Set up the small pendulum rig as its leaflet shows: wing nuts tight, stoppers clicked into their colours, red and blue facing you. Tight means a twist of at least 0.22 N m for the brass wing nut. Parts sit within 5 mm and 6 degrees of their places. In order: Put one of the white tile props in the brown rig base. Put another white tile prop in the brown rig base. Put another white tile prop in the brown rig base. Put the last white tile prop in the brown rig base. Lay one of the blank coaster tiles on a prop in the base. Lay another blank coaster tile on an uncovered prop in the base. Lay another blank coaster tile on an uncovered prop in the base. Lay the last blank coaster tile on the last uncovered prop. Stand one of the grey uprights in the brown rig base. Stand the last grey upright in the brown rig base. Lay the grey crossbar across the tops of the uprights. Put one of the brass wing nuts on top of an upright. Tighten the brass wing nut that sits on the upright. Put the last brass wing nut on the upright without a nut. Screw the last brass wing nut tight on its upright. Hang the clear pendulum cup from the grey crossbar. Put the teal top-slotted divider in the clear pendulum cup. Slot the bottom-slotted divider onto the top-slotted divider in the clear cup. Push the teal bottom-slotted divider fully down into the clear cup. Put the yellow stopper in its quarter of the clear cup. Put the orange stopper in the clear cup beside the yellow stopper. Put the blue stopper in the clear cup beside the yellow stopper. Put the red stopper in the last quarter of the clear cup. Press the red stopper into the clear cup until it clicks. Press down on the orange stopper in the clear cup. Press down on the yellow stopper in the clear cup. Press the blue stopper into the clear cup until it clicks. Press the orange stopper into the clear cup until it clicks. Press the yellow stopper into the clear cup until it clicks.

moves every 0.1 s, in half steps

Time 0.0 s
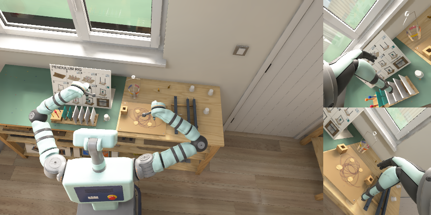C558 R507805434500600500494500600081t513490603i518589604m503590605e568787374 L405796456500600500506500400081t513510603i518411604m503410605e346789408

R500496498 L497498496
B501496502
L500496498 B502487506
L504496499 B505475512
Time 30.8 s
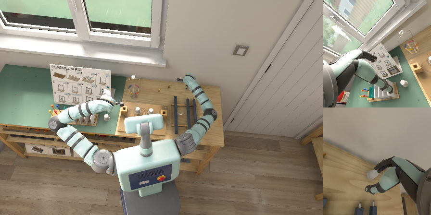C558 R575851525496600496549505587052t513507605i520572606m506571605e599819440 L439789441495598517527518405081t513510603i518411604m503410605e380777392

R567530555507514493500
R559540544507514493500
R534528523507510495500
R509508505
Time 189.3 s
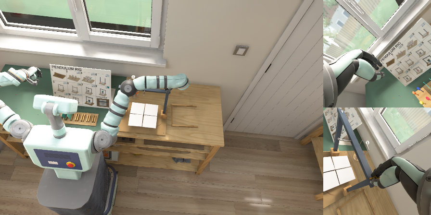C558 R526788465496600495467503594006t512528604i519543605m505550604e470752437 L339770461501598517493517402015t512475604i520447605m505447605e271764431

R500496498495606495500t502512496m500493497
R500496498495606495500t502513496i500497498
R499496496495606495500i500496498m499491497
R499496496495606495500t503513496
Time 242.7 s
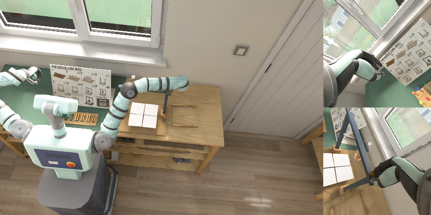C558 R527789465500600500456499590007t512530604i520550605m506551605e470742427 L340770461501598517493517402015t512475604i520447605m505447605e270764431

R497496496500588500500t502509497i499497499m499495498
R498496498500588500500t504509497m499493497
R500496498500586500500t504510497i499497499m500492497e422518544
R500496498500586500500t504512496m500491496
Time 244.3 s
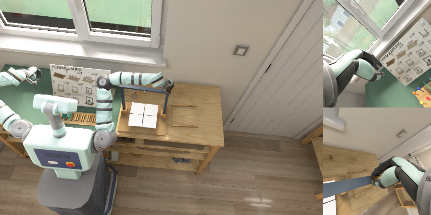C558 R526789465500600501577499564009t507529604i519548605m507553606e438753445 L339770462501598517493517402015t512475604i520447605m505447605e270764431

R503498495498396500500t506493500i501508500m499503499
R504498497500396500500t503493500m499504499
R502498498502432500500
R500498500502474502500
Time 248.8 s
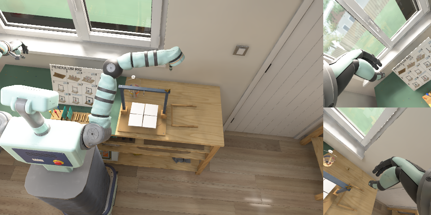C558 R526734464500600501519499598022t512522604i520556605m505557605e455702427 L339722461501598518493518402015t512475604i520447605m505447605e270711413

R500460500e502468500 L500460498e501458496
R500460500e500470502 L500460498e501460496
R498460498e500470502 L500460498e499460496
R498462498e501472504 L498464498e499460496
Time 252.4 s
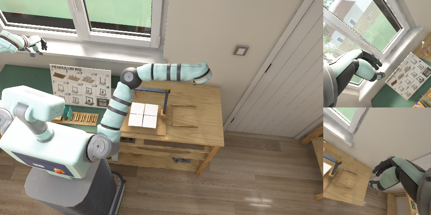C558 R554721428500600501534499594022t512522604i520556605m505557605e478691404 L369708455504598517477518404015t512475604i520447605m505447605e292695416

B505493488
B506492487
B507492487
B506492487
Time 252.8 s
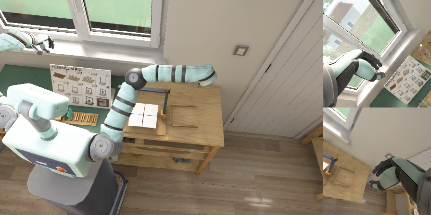C558 R561721425500600500538500593022t512522604i520556605m505557605e484691403 L377709459505599517474517405015t512475604i520447605m505447605e298695422

B506491486
B507491486
B507492486
B506492486
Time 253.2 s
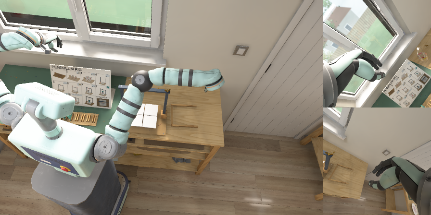C558 R568721419500600501542499591022t512522604i520556605m505557605e491691401 L386708461505598517470518406015t512475604i520447605m505447605e306695428

B506492486
B506492487
B506492487
B506492487
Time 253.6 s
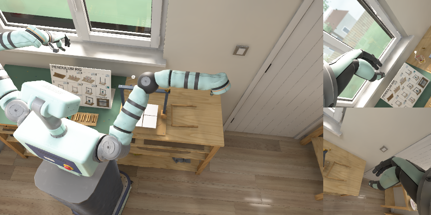C558 R575721414500600501545500589022t512522604i520556605m505557605e497691399 L394708463506598516466517408015t512475604i520447605m505447605e313695434

B506493488
B506493489
B505494489
B504494490
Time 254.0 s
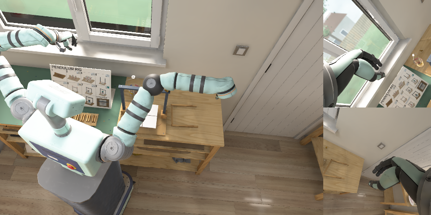C558 R581721409500600501549499587022t512522604i520556605m505557605e502691397 L402708465506598516463517409015t512475604i520447605m505447605e320695438

B504495491
B504495492
B503496493
B503497494
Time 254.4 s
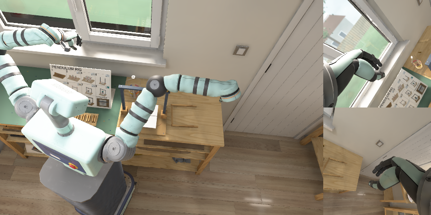C558 R585721406500600501551499586022t512522604i520556605m505557605e505691395 L407708466507598516460517410015t512475604i520447605m505447605e324695441

B503497495
B502497497
B501499498
L497498496
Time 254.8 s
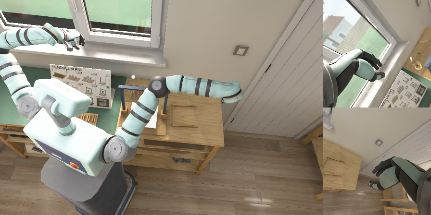C558 R587721404500600501552500586022t512522604i520556605m505557605e507691394 L410708466507598516459517410015t512475604i520447605m505447605e327695443

hold
hold
hold
hold
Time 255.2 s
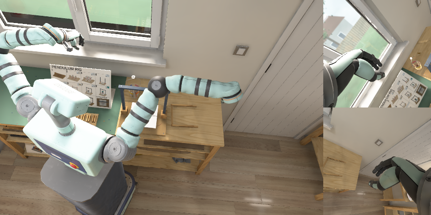C558 R586721404500600501552499585022t512522604i520556605m505557605e507691394 L409708466507598516459517410015t512475604i520447605m505447605e326695443

hold
hold
hold
hold
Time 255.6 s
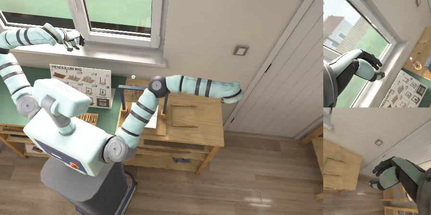C558 R587721404500600501552499586022t512522604i520556605m505557605e507691394 L410708466507598516459517410015t512475604i520447605m505447605e327695443

hold
hold
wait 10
B500498498
B497489491
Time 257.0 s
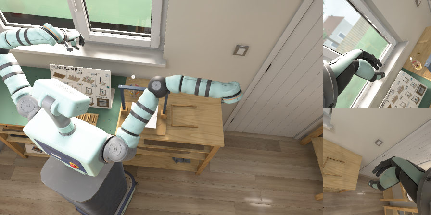C558 R587721404500600500552499585022t512522604i520556605m505557605e508691394 L410709466507598516459517410015t512475604i520447605m505447605e327695443

B493474480
B490461470
B488453463
B487451461
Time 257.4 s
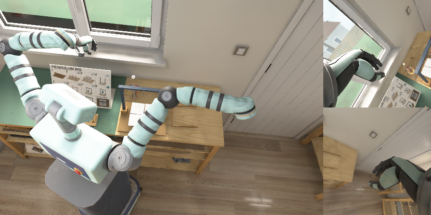C558 R601720380500600500559500581022t512522604i520556605m505557605e523691375 L430709457509598515452517414015t512475604i520447605m505447605e348694440

B489455465
B492466474
B495482486
B500493491
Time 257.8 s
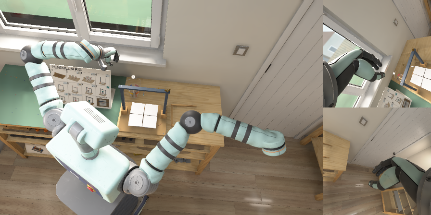C558 R618722351499600502565499576022t512522604i520556605m505557605e534691358 L454708441509598515445518419015t512475604i520447605m505447605e364696435

B507493484
B514486470
B520478456
B524472444
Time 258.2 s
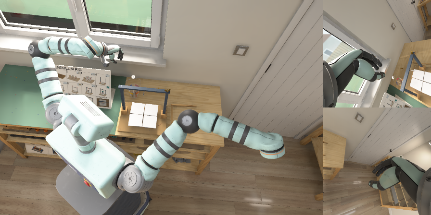C558 R619718342502600500572499570022t512522604i520556605m505557605e545691350 L463709447512598513438518423015t512475604i520447605m505447605e382695443

B527467435
B529464431
B529464430
B527467434
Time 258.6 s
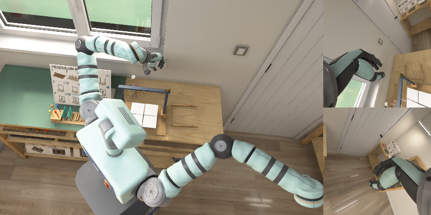C558 R642722302500600501585500553022t512522604i520556605m505557605e564691329 L511709436513599511423517438015t512475604i520447605m505447605e424695453

B524472442
B520477452
B515483465
B509490480
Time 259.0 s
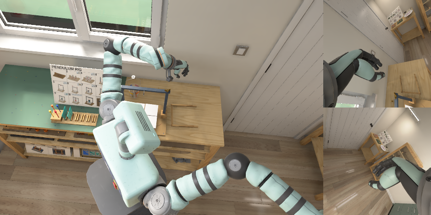C558 R646721274500600501591499540022t512522604i520556605m505557605e575691312 L537708426515598509415517450015t512475604i520447605m505447605e455695455

B506496490
B510500486
B520501473
B531501458
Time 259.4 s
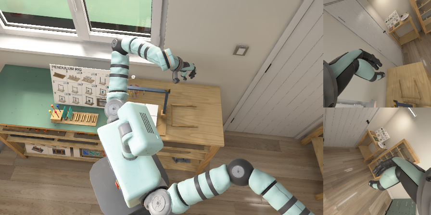C558 R645720266501600501594499535022t512522604i520556605m505557605e579691309 L544708424516598508413518455015t512475604i520447605m505447605e467695458

B541501445
B547500437
B550500433
B550500432
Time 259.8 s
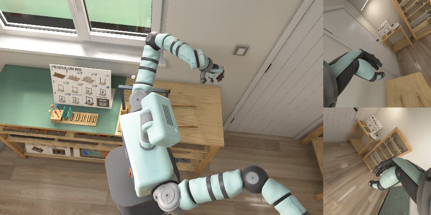C558 R650721248500600500599500517022t512522604i520556605m505557605e590691300 L580709422516599505406517472015t512475604i520447605m505447605e508695468

B546500437
B540500446
B531500457
B520500471
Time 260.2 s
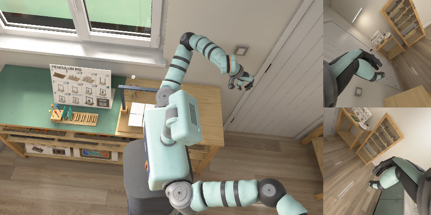C558 R648721228500600500600500500022t512522604i520556605m505557605e597691291 L609709412517599502402517488015t512475604i520447605m505447605e544695470

B509500487
hold
hold
hold
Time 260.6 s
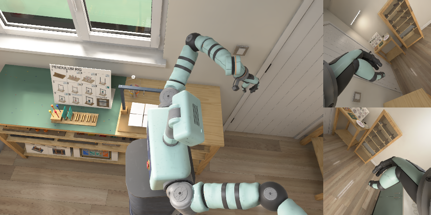C558 R646721225501600500600499498022t512522604i520556605m505557605e598691289 L611708409517598502402518490015t512475604i520447605m505447605e550695470

hold
hold
hold
hold
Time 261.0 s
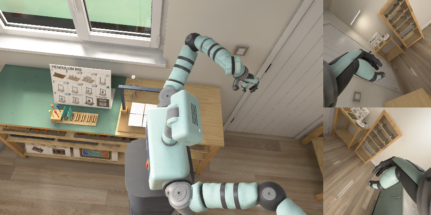C558 R647721226500600500600500498022t512522604i520556605m505557605e599691289 L612709410517599502402517490015t512475604i520447605m505447605e550695470

hold
hold
L528510514504496485500t500503500i500497500m500497500
L566526525510492470500t500507500i500493500m500492500
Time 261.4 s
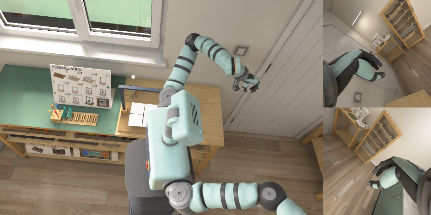C558 R647721225501600500600499498022t512522604i520556605m505557605e599691289 L615709411522598503403522489016t512475604i520446605m505446605e551696470

L578542523511496466500m500493500
L577554517511502466500
L568566508511512466500
L554576498510522470500
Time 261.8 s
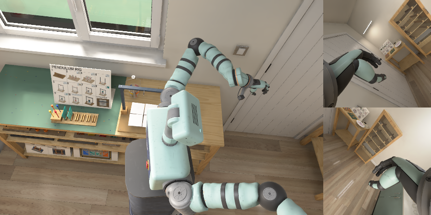C558 R648721226500600500600500498022t512522604i520556605m505557605e599691289 L633721415544589510411545494029t512481604i520440605m505439605e555706473

L541582490511528476500
L530586485513532480500
L522590485514534484500
L518592485514534488500
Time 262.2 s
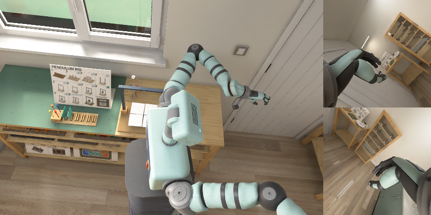C558 R647721226501600500600499498022t512522604i520556605m505557605e599691289 L641740412559581507420557518029t512481604i520440605m505439605e557720477

L512596488515534494500e497550510
L507596491518534495500e497540507
L499594494520532497500
L493592497520532499500
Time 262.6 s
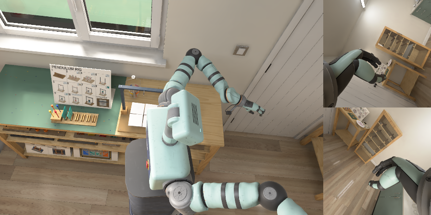C558 R647721226501600500600499498022t512522604i520556605m505557605e599691289 L643761410563578502429555544029t512481604i520440605m505439605e556729479

L490592503520532499500
L487590506520532501500
L483588511521530503500
L480588515523530503500
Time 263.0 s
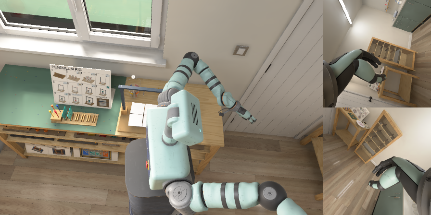C558 R647721226501600500600499498022t512522604i520556605m505557605e599691289 L641782411562578500443546568029t512481604i520440605m505439605e554737480

L474586518523530503500
L471584520523528503500
L467582525523528505500
L466580529523528505500
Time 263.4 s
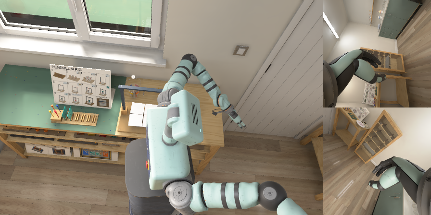C558 R647721226501600500600499498022t512522604i520556605m505557605e599691289 L635802416560580500459531586029t512481604i520440605m505439605e552741481

L463576534523528505500
L457574535523530507500
L453570539523530507500
L452566543523528505500
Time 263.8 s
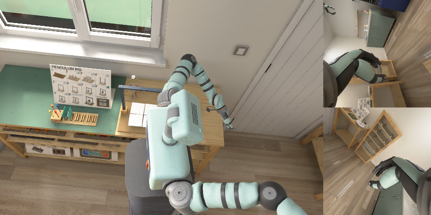C558 R647721226501600500600499498022t512522604i520556605m505557605e599691289 L626819424558582501480514597029t512481604i520440605m505439605e551741481

L448564546523528507500
L444560549521530507500
L441556551521530507500
L439552553521530507500e492502503
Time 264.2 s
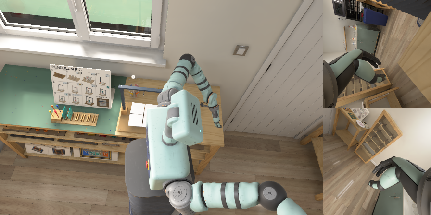C558 R647721226501600500600499498022t512522604i520556605m505557605e599691289 L614833434555584502502497600029t512481604i520440605m505439605e549741482

L438546558521530507500e488504504
L434544562522530509500
L430536563520530509500
L428534563520530509500
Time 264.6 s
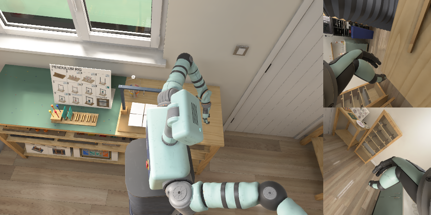C558 R647721226501600500600499498022t512522604i520556605m505557605e599691289 L600843448550586502526483595029t512481604i520440605m505439605e545741483

L429530565520532509500
R498498498 L429526567518532510500
L427520567516532510500
L425516570516532510500
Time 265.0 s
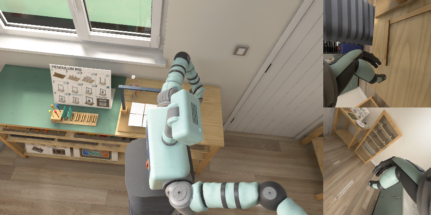C558 R647721226501600500600499498022t512522604i520556605m505557605e599691289 L583850463545589502549474583029t512481604i520440605m505439605e542740484

L425514570516532510500
L425512570516532510500
L426508572516532512500
L426506572514532512500
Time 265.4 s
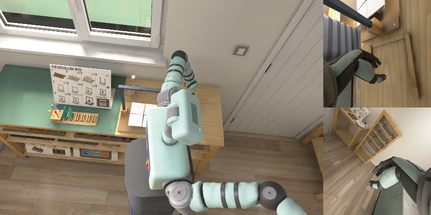C558 R647721226501600500600499498022t512522604i520556605m505557605e599691289 L567853479538592502570470564029t512481604i520440605m505439605e538739485

L425506570512532512500
L427506569512534512500
L427504569512534512500
L429504567512534512500
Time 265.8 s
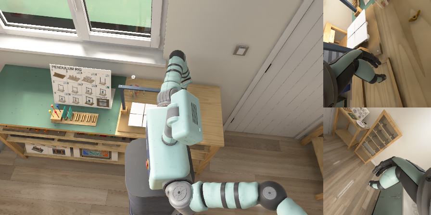C558 R647721226501600500600499498022t512522604i520556605m505557605e599691289 L550855494529596500587473542029t512481604i520440605m505439605e535739486

L429504567510532515500
L431506565508532515500e508516499
L433508564508534515500e510522499
L437508564506534515500e502526498
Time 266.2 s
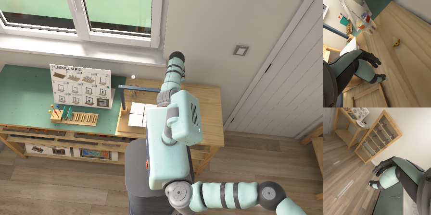C558 R647721226500600500600500498022t512522604i520556605m505557605e599691289 L534857509518598500597482517029t512481604i520440605m505439605e535743485

L436510562505534518500
L438514560505532518500
L440518557505532518500
L445518553504532516500
